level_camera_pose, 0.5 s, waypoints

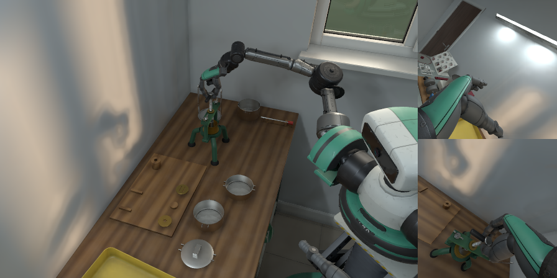R 7 776 1193, 4 100 2, -93 3 37, 14, tips 15 32 124, 23 60 125, 5 62 125, -11 43 56, -22 42 51. L 126 528 307, -73 4 68, 68 15 72, 96, tips 15 12 123, 21 -106 124, 4 -106 125, -13 -107 122, -28 -104 102. Base. Camera 1068, 0 64 76, 100 0 0
R502694548504600502407503537014t500500500i500500500m500500500r500500500l500500500 L532632327427504568568515572096t500500500i500500500m500500500r500500500l500500500 B500500500

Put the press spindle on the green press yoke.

R502694548504600500437502577000t500512497i499495499m501493498r501499500l501499501
